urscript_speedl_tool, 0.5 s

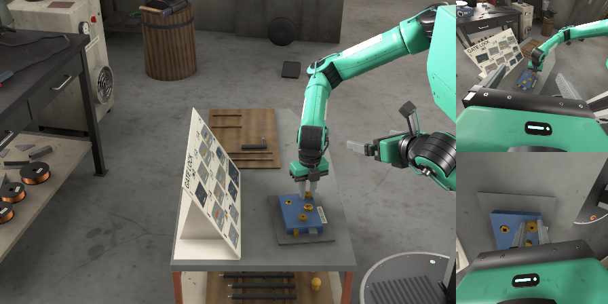R 235 1099 1401, 0 100 0, 95 0 33, 24. L 326 703 1092, -40 37 84, 91 4 41, 110. Base. Camera 1152, -1 56 83, 100 1 0

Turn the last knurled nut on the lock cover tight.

speedl(in_tool([0.000, 0.000, 0.000, 0.00, 0.00, -0.01]), a=5) # right
rq_move(175) # right
speedl(in_tool([0.000, 0.000, 0.000, 0.00, 0.00, 0.00]), a=5) # left
rq_move(0) # left
set_base([0.000, 0.000, 0.000])
